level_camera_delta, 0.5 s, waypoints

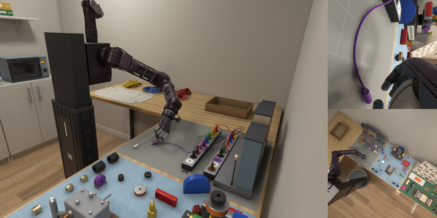R -25 461 832, -66 73 -15, 23 0 -97, 9, tips 15 24 91, 14 55 92, 5 37 62, -9 34 55, -18 33 50. Base. Camera 490, 1 35 94, 100 -3 0

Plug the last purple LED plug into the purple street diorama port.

R494531497500492500499t500500500i500500500m499500500r500500500l501501500 B500500500
